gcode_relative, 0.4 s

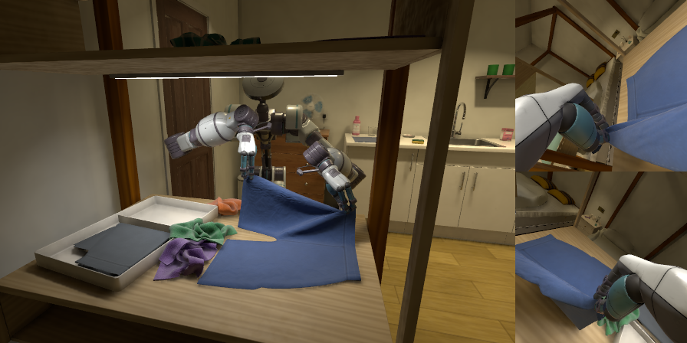R 800 19 1053, 1 0 -100, 100 5 1, 0, tips 21 46 153, 31 64 155, 5 61 153. L 850 406 947, 5 42 -91, -90 -37 -22, 1, tips 23 -41 154, 30 -62 155, 9 -62 154. Base. Camera 1917 200 1383, -95 -13 -27, -13 99 0

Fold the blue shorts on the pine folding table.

T2 G91 G1 X0.0 Y0.0 Z0.0 A0.0 B0.0 C0.0 S0.0
M100 (base) 66.6 -12.1 0.0
